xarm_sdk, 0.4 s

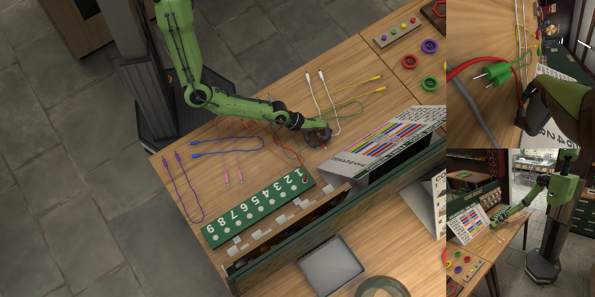R 484 -503 822, 27 -68 -68, 93 37 1, 0, tips 17 37 105, 19 59 106, 7 43 67, -10 40 60. Base. Camera 136 -1114 2512, 0 36 -93, 99 -15 -6
arm.set_servo_cartesian([484.3, -502.8, 821.8, 179.2, 46.9, 110.9])
arm.set_gripper_position(0)
arm.move_thumb(17.5, 36.7, 105.4)
arm.move_index(19.4, 59.4, 106.2)
arm.move_middle(6.6, 43.4, 67.5)
arm.move_ring(-9.9, 40.3, 59.9)
base.move(0.0, 0.0, 0.0)

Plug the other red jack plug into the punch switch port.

arm.set_servo_cartesian([483.2, -504.4, 819.0, 180.0, 46.9, 111.5])
arm.move_thumb(19.9, 53.9, 94.1)
arm.move_index(22.3, 42.3, 96.0)
arm.move_middle(6.6, 44.5, 63.0)
arm.move_ring(-10.0, 42.2, 56.3)
base.move(-0.1, 0.0, 0.0)
